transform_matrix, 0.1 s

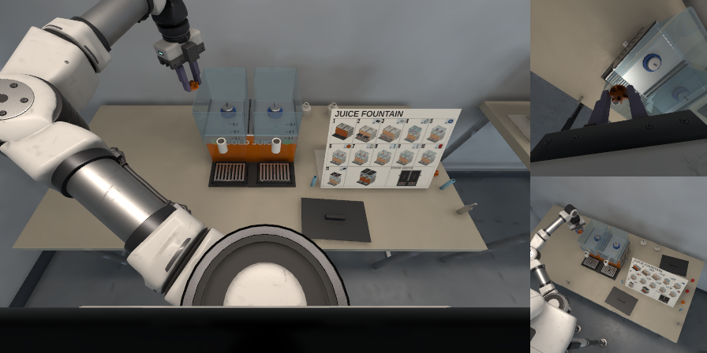R 782 207 361, 0 0 -100, 82 -57 0, 30. Base. Head 0 58. Camera 239 0 728, 53 0 -85, 0 -100 0
matrix: 0.575 0.818 -0.003 0.782 0.818 -0.575 0.001 0.207 -0.001 -0.003 -1.000 0.361; gripper: 0.030
base: 0.000 0.000 0.000
head: 0.000 1.011

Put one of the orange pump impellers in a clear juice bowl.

matrix: 0.543 0.840 -0.004 0.824 0.840 -0.543 0.001 0.174 -0.002 -0.004 -1.000 0.357; gripper: 0.000
head: 0.000 1.010
